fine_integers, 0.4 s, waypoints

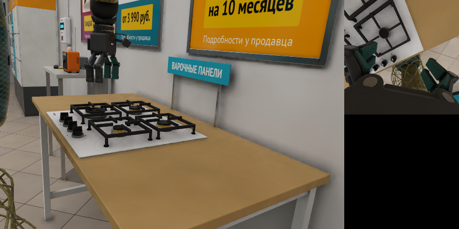R 468 -71 222, 0 -1 -100, -60 -80 0, 112. Base. Camera 283 -965 344, 43 87 -24, 90 -43 7
46762,-7114,22150,29742,-9943,23,11161,0,0,0

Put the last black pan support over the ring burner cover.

done
